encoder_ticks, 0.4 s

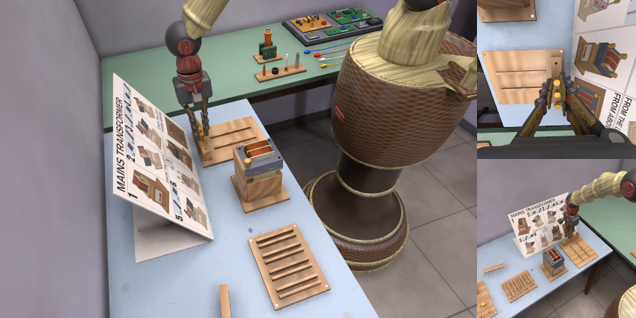R joints -2 24 45 68 0 43 86, 665 27 92, 0 0 -100, 99 11 0, 13. Torso joints 250. Base. Camera 669 705 680, -11 -67 -73, -97 22 -6
2021,2319,2563,2817,2047,2534,3030,13,250,0,0,2048

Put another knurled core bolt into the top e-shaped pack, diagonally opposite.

2012,2252,2553,2857,2047,2564,2905,7,250,0,0,2048
